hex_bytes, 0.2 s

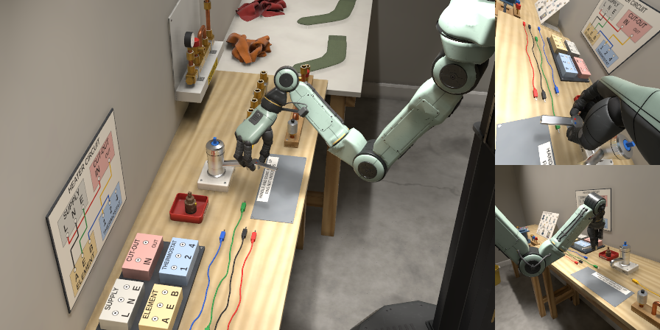R 10 1310 1704, 0 100 0, -82 0 -57, 20, tips 20 36 148, 31 75 150, 7 76 149, -13 50 68. Base. Camera 1471, -1 61 79, 100 1 0

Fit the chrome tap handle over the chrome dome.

5C387974281180372DF3B800800800800800800800800800800800800800800800
